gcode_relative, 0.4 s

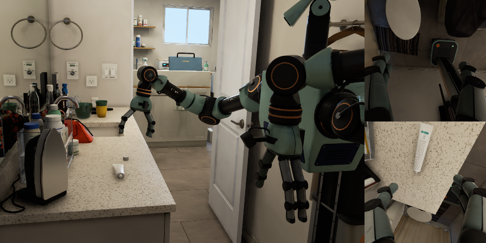R 496 -495 183, 19 7 -98, -93 -30 -20, 105, tips 0 -62 146, 12 60 147, -12 60 147. L 315 326 264, 0 0 -100, 0 -100 0, 126, tips 0 75 145, 12 -74 147, -12 -74 147. Camera 653 908 551, -23 -95 -22, -97 23 4

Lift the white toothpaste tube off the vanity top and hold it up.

T1 G91 G1 X44.1 Y-3.1 Z-80.3 A-0.5 B4.6 C-11.1 S78.1
T1 M100 (thumb) 0.0 7.9 0.5
T1 M100 (index) 0.0 -16.0 0.3
T1 M100 (middle) 0.0 -16.0 0.3
